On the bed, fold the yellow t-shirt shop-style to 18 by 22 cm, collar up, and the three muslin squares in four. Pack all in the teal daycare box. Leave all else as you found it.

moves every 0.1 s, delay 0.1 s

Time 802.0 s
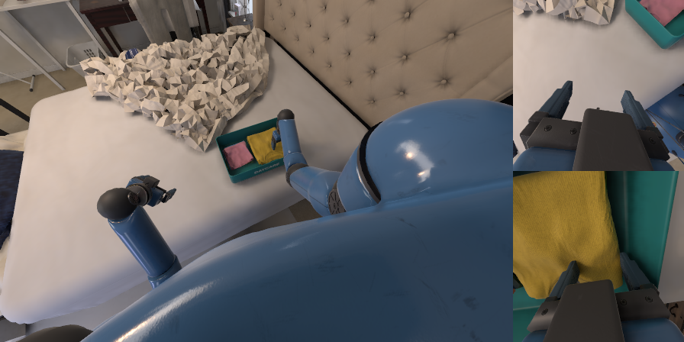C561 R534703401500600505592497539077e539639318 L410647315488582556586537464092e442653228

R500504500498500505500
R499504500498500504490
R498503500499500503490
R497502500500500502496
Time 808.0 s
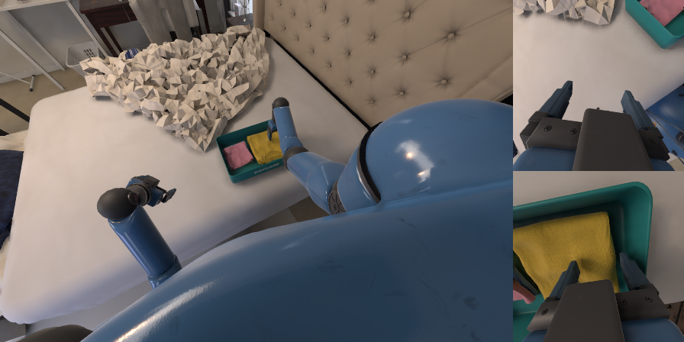C561 R529697413502600506592495539077e536630330 L410647315488582556586537464092e442653227

R498506503
R499509502
R500512501499500501500
R500512500
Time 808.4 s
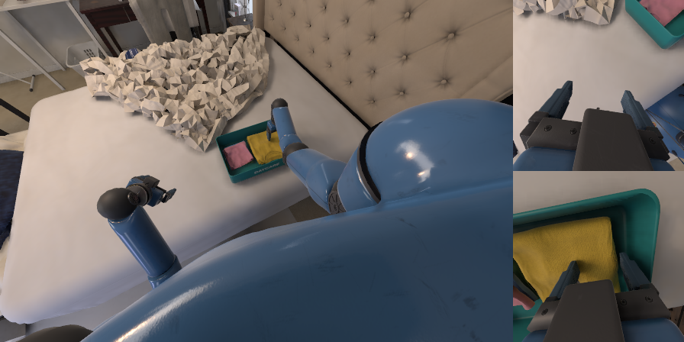C561 R528700415502600506592496539077e535628333 L410647315488582556586537464092e442653228

R501510500
R500508500
hold
hold
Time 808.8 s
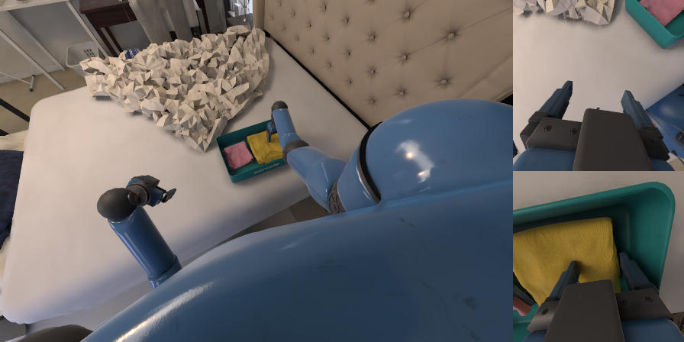C561 R528703415501600506592497539077e535626334 L410647315488582556586537464092e442653227

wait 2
R501502501
hold
R500502501
hold
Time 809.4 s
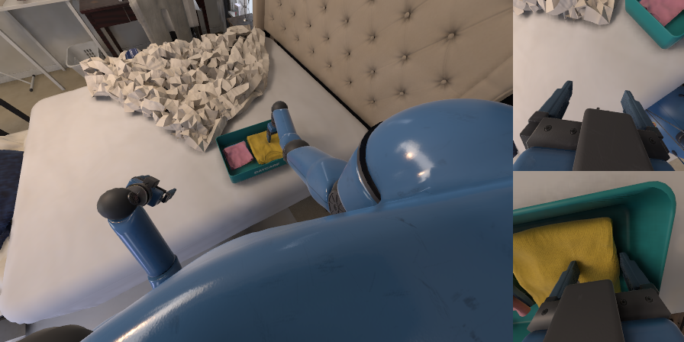C561 R528703415501600506592497539077e535626334 L410647315488582556586537464092e442653228

hold
R500503501499500503500
R500503501499500506497
R500503501499500506500
R498504500498499504490
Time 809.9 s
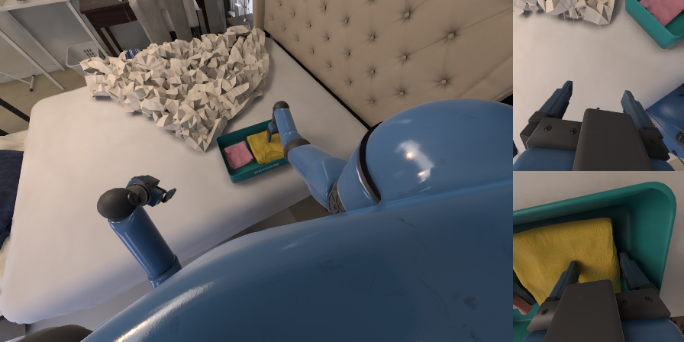C561 R528704415496600505592502539077e537625336 L410647315488582556586537464092e442653228

R497502499
R497501499500500501490
R497502499500500501490
R497502499500500501496
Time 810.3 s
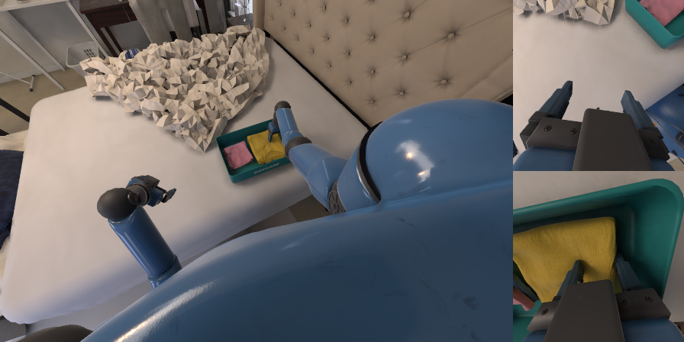C561 R527704414493600503592505540057e537624336 L410647315488582556586537464092e442653227

R497502499
R497502499499500500492
R496502499499500501500
R496501499500500501495
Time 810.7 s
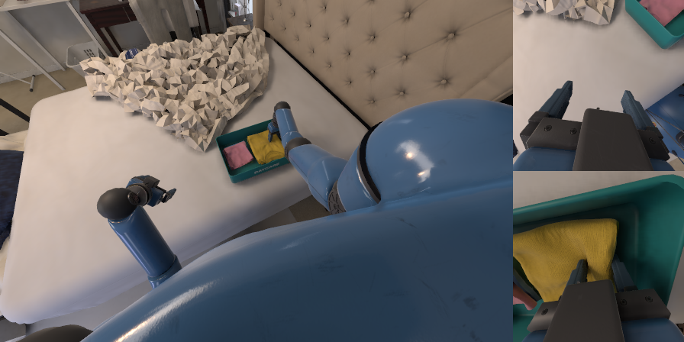C561 R526704414492600502592507540045e537624336 L410647315488582556586537464092e442653228

R497501499500500501500
R497502499499500501500
hold
hold
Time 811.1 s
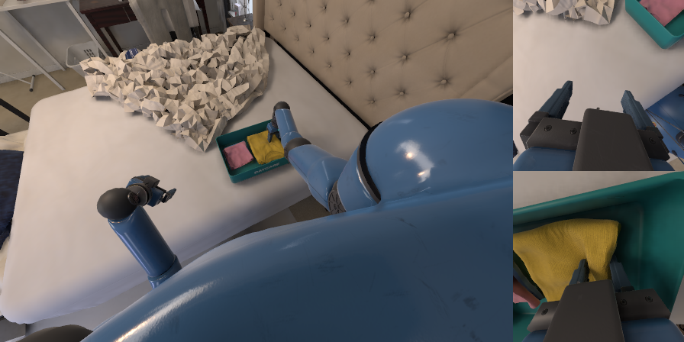C561 R525704413490600502592508539040e536625336 L410647315488582556586537464092e442653228

hold
R500501500500500500510
R501501501
R503502502501500499519
R505502503501500498500
